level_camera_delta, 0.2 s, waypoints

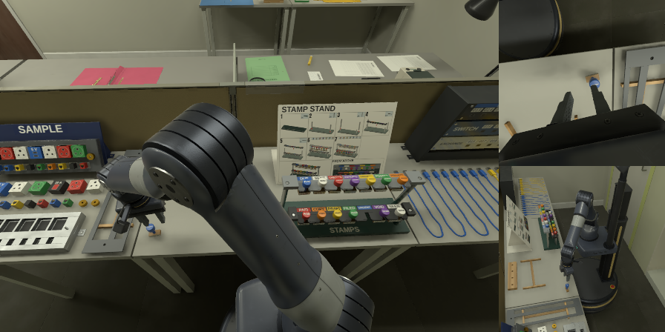R -283 614 304, 1 100 0, -98 1 -21, 36. Head -3 50. Camera 717, 0 77 64, 100 0 0

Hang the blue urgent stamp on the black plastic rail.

R473522500500500501500 E499500
